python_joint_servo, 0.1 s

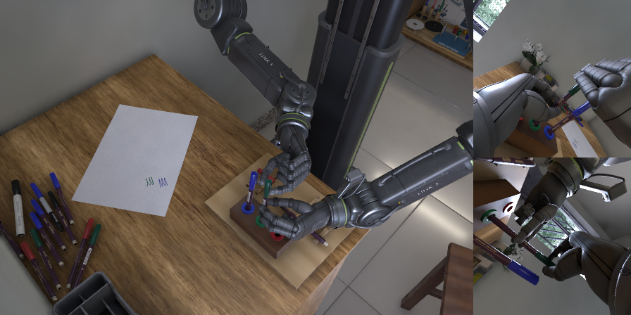R joints 28 1 -84 82 -67 -46 7, 460 185 175, 100 -3 0, 3 100 0, 4, tips 13 28 104, 13 52 105, 5 36 62, -9 34 55, -18 33 50. L joints 2 44 -46 81 34 36 93, 462 188 106, 36 -93 0, -93 -36 -3, 5, tips 13 -30 104, 19 -48 105, 6 -47 105, -8 -36 47, -18 -35 43. Torso joints 799. Base. Camera 788 415 763, -44 -42 -79, -71 71 2
right.servo_j([0.495, 0.024, -1.469, 1.439, -1.164, -0.800, 0.128])
right.gripper.move(0.004)
right.move_thumb(0.013, 0.028, 0.104)
right.move_index(0.013, 0.052, 0.105)
right.move_middle(0.005, 0.036, 0.062)
right.move_ring(-0.009, 0.034, 0.055)
right.move_little(-0.018, 0.033, 0.050)
left.servo_j([0.043, 0.775, -0.795, 1.420, 0.601, 0.631, 1.617])
left.gripper.move(0.005)
left.move_thumb(0.013, -0.030, 0.104)
left.move_index(0.019, -0.048, 0.105)
left.move_middle(0.006, -0.047, 0.105)
left.move_ring(-0.008, -0.036, 0.047)
left.move_little(-0.018, -0.035, 0.043)
torso.move(0.799)
base.move(0.000, 0.000, 0.000)

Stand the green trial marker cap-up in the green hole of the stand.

right.servo_j([0.493, 0.020, -1.472, 1.425, -1.176, -0.798, 0.142])
right.gripper.move(0.000)
right.move_thumb(0.013, 0.031, 0.104)
right.move_index(0.013, 0.048, 0.105)
left.servo_j([0.048, 0.769, -0.801, 1.403, 0.597, 0.640, 1.621])
left.gripper.move(0.000)
left.move_thumb(0.014, -0.039, 0.101)
left.move_index(0.019, -0.045, 0.104)
left.move_middle(0.005, -0.043, 0.104)
left.move_ring(-0.008, -0.035, 0.048)
